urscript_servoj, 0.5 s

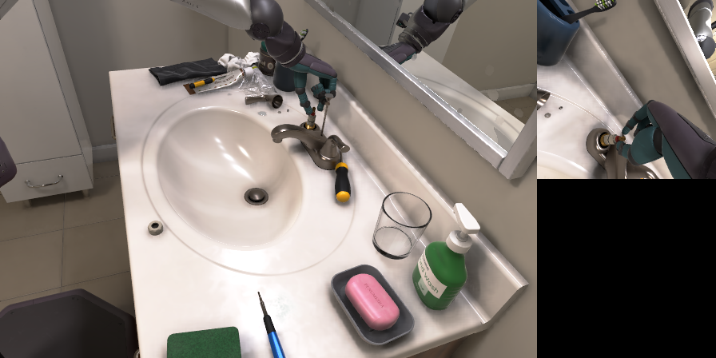R joints 12 66 -53 67 66 29 -43, 600 -463 920, -10 -23 -97, 81 -59 5, 5, tips 15 33 124, 15 61 125, 6 44 74, -10 41 66, -21 39 60. Torso joints 684. Camera -144 -673 1390, 68 28 -67, 43 -90 6
servoj([0.2027, 1.1558, -0.9328, 1.1724, 1.1595, 0.4992, -0.7427])
rq_move(242)
set_thumb([0.015, 0.033, 0.124])
set_index([0.015, 0.061, 0.125])
set_middle([0.006, 0.044, 0.074])
set_ring([-0.010, 0.041, 0.066])
set_little([-0.021, 0.039, 0.060])
set_torso([0.684])

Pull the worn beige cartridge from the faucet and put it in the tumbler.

servoj([0.2001, 1.1517, -0.9327, 1.1775, 1.1588, 0.4989, -0.7444])
rq_move(255)
set_thumb([0.015, 0.040, 0.124])
set_index([0.016, 0.052, 0.125])
